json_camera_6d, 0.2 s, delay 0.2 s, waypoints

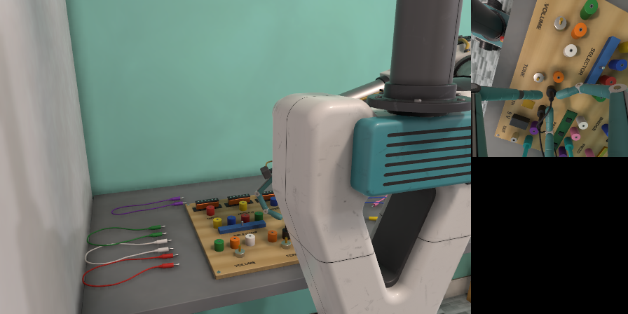R 132 179 960, 1 95 31, -18 -31 94, 27, tips 0 -20 168, 17 10 168, -17 10 168. Base. Camera 516, -1 -95 -31
{"arm": {"position": [0.132, 0.179, 0.960], "rotation": [-0.984, 0.066, -0.164, -0.177, -0.307, 0.935], "gripper": 0.027, "thumb": [0.000, -0.020, 0.168], "index": [0.017, 0.010, 0.168], "middle": [-0.017, 0.010, 0.168]}, "base": [0.000, 0.000, 0.000]}

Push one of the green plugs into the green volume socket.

{"arm": {"position": [0.132, 0.122, 0.941], "rotation": [-0.984, 0.067, -0.163, -0.176, -0.309, 0.935], "gripper": 0.025, "thumb": [0.000, -0.019, 0.168], "index": [0.017, 0.009, 0.168], "middle": [-0.016, 0.010, 0.168]}, "base": [0.000, 0.000, 0.000]}
